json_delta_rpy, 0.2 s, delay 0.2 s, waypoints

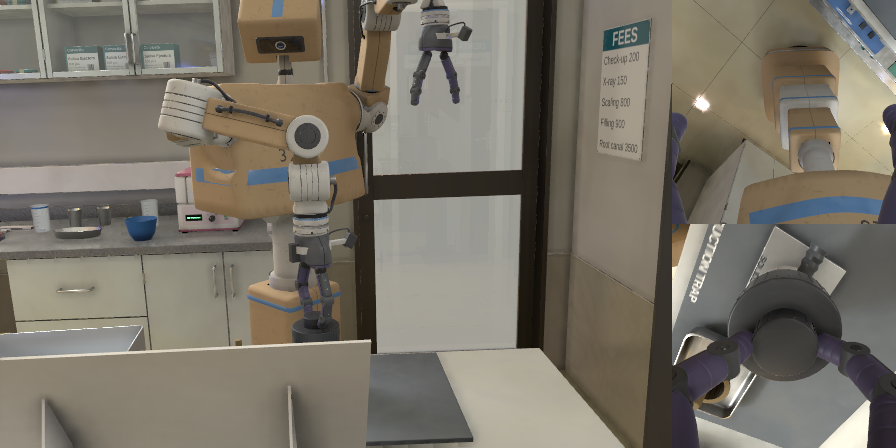R 432 -319 132, 0 0 -100, 95 -30 0, 36, tips 0 -26 146, 0 27 146. L 392 95 494, 2 0 -100, 0 -100 0, 126, tips 0 75 146, 0 -74 147. Base. Camera 1151 -974 496, -70 69 -20, 71 70 -3

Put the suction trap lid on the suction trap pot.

{"right": {"position": {"x": -0.1, "y": 0.7, "z": -0.7}, "rotation": {"roll": 0.1, "pitch": 0.1, "yaw": -2.4}, "grip": 0.30, "thumb": {"thumb_x": 0.0, "thumb_y": -2.2, "thumb_z": 0.0}, "index": {"index_x": 0.0, "index_y": 2.1, "index_z": 0.1}}, "left": {"position": {"x": 0.0, "y": -0.5, "z": 0.1}}, "base": {"forward": 0.1, "left": 0.0, "turn_left": 0.0}}
